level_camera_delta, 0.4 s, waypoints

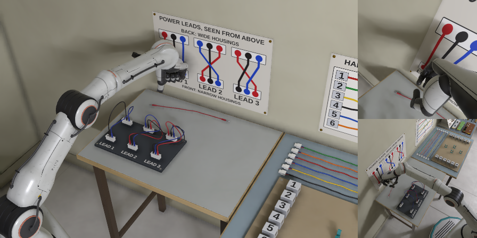R -130 1141 1579, -19 98 7, 32 0 95, 4, tips 24 48 154, 25 86 156, 9 62 105, -14 57 93, -31 56 84. Base. Camera 2030, -4 64 77, 100 6 0

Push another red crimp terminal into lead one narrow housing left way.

R502512499500497501499t500500500i500500500m500500500l500500499 B500500500
